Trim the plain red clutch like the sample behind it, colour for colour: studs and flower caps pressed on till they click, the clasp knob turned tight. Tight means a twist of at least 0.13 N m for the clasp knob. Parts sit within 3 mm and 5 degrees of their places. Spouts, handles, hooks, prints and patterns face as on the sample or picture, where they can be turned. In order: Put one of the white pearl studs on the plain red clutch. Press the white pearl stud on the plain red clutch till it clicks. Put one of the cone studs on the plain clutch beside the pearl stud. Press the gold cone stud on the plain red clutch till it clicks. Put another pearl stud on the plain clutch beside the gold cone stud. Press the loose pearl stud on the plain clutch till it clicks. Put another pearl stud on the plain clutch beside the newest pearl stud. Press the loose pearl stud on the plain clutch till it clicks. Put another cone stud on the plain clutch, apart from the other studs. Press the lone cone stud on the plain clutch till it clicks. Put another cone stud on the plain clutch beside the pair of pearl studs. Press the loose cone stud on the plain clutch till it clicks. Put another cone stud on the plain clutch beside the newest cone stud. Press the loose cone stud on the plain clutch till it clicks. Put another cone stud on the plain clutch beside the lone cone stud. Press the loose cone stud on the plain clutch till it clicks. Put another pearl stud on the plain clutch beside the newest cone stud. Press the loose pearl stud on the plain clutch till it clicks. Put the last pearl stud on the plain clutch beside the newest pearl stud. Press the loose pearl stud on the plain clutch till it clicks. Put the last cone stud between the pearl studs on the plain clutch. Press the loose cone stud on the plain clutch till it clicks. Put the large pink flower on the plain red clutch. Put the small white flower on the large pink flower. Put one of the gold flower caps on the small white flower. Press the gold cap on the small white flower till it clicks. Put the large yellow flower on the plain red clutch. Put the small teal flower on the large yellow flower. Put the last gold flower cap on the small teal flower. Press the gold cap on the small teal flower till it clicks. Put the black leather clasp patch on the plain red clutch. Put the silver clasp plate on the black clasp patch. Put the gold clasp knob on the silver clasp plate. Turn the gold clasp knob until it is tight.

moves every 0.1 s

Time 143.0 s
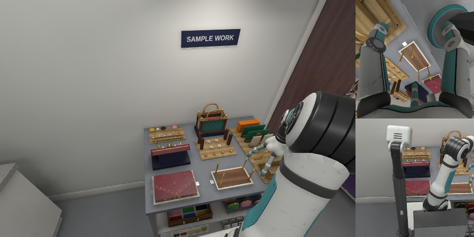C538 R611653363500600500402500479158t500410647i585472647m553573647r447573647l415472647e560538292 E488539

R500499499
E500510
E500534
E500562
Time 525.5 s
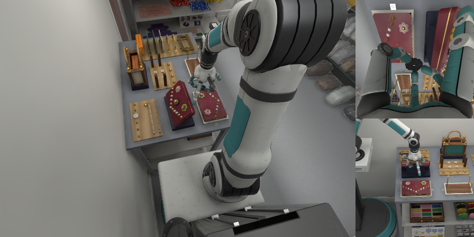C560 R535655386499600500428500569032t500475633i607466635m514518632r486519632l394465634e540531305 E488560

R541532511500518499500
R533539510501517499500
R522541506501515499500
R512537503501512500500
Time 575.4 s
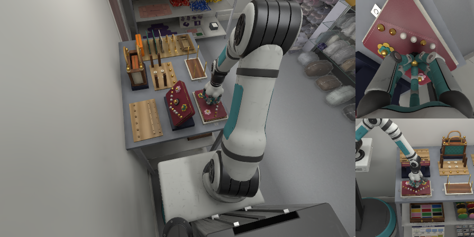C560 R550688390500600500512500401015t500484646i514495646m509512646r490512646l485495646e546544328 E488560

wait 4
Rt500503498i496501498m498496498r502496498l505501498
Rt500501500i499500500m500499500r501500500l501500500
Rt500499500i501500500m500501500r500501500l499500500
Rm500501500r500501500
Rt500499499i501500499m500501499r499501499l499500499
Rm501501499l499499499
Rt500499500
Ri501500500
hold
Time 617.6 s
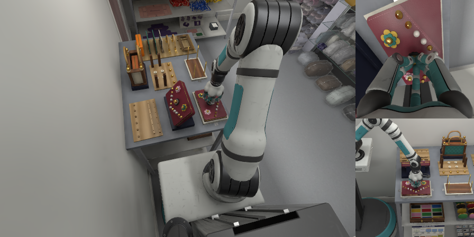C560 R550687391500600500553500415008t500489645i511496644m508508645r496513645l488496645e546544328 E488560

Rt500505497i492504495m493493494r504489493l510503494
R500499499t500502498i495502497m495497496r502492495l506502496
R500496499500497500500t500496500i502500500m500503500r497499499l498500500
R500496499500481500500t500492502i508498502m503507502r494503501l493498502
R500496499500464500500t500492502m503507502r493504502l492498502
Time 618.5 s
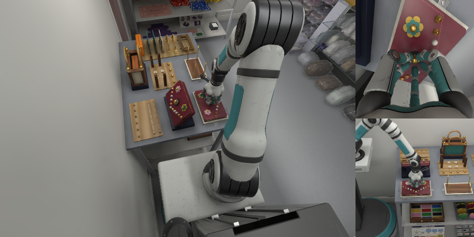C560 R551686390500600500599500484024t500480646i519494646m512516646r489516646l481494647e546544326 E488560

R500502499500473500500
R500504499500490500500
R500504499
R501503500
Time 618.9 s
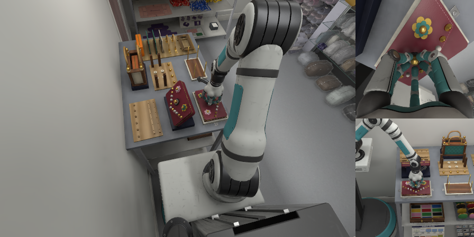C560 R550688390500600500600500500024t500480646i519494646m512516646r489516646l481494647e546544327 E488560

hold
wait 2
Rt500503500i498501500m498498500r502497500l503501500
Rt500505500i496502500m497496500r503496500l505501500
Rt500505500r503496500
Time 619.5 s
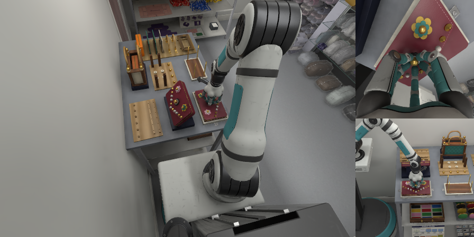C560 R551688391500600500600500500020t500482647i517494646m510514647r490515647l483494647e546545328 E488560

Rt500505500i496501500m497496500r503496500l505502500
Rt500499500i496501500m500499500r500499500l500500499
R500500499t500504498i496501498m497496497r503495497l505502497
Rt500510494i488504493m492489492r508488492l514504492
Rt500516491i481506487m487483487r513482486l522507487
Rt500512493i485505490m490486490r511485489l518505490
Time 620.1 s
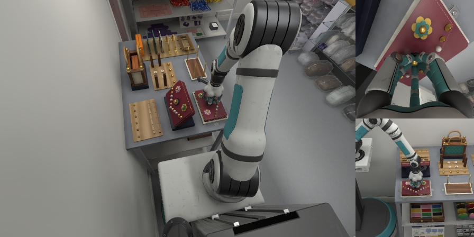C560 R550688391500600500600500500013t500486646i514496646m508512646r492512646l486495646e546545328 E488560

Rt500512493i483506489m489484489r511483488l518506489
Rt500510494i485505490m490486490r510485489l516506490
hold
Rt500512493i483506489m489484488r511483487l518507488
R501500499500509500500t500511494i486505491m490486490r510485489l516506490
R500500499500527500500t500512493i483506489m489484488r511483488l518507488
R500500499500540500500t500514492i481507487m487483486r512481486l520507486
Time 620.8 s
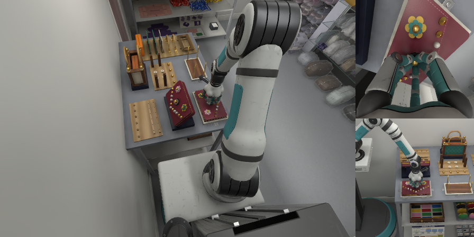C560 R550688390500600500597500474013t500486646i513495646m510510646r494513646l486498646e546545328 E488560

R501500499500545500500t500515491i479508485m485482484r511478484l523505485
R501500499500535500500i480510486m483484485r509477485l522502486
R500500499500518500500t500514492i484512488m482488488r505478487l521498488
Rt500515491i484515487m480488486r505476485l523496487
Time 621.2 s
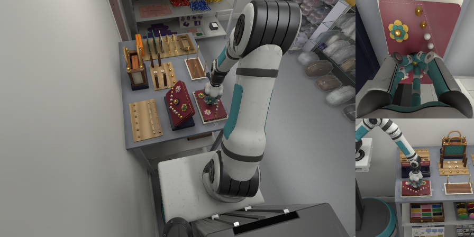C560 R550688390500600500579500438012t500486646i511491645m512507645r497514646l486501645e546545328 E488560

Ri484516487m478489486r504475485l523495487
Ri484517487l523494487
Rt500508496i491507494m490493494r504488493l512499494
Rt500499500i500499500m500499500r501500500l500501500
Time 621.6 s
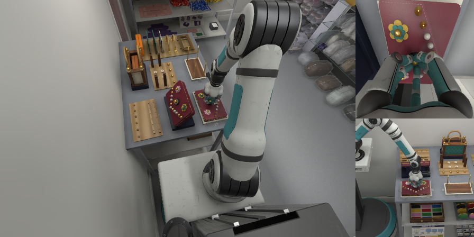C560 R550688391500600500579500438013t500486646i511492645m513507646r497514646l486501645e546545328 E488560

Rm500501500r500501500l499500500
Ri501500500r499500500
Rt500500499m499501499r499500499l500499499
R501500499t500499499i501500499m500501499r499500499l499499499
Rt500496500i503499500m502504500r497502500l497497500
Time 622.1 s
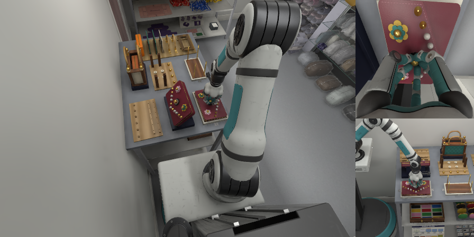C560 R550688390500600500579500438018t500483645i513490645m514509645r496517645l484501645e546545328 E488560

Rt500497500m502504500r496502500l496497500
Ri502500500m501503500r497502500l497498500
Ri503502501m499503501r496501501l498498501
R500497499t500499501i503503501m498504501r496500501l499497501
